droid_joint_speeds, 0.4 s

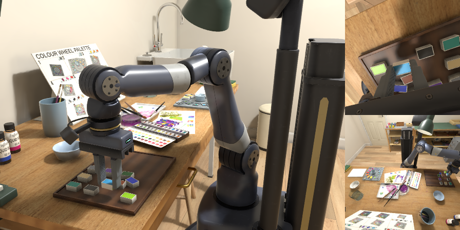R joints -64 33 51 0 96 -22, 287 457 47, 0 0 -100, 100 -7 0, 29. Torso joints 128. Base. Camera -57 970 402, 33 -89 -32, -94 -35 -1

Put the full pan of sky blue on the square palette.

[0.29, -0.46, 0.43, -0.03, -0.01, 0.02, 0.82, 0.000, 0.000, 0.000, 0.000]
